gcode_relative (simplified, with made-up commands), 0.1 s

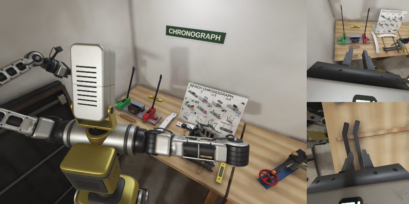R 274 -380 66, 13 35 -93, 94 -35 0, 27. L 343 230 493, 59 -49 -64, -65 -76 -2, 28. Base. Camera -350 -282 886, 78 12 -61, 14 -99 -1

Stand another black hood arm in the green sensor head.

T1 G91 G1 X0.6 Y3.6 Z-10.5
